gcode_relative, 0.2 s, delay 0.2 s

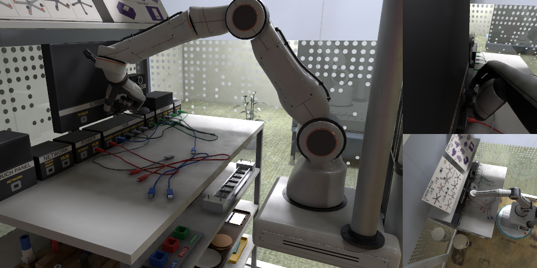R 785 -71 125, 52 -7 -85, -15 -99 -1, 4, tips 25 49 154, 25 86 156, 9 64 89, -14 61 80, -32 59 72. Base. Camera 2 884 415, 39 -87 -30, -91 -41 -1

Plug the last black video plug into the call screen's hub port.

G91 G1 X1.6 Y-0.6 Z0.3 A-0.1 B-0.3 C0.0 S0.0
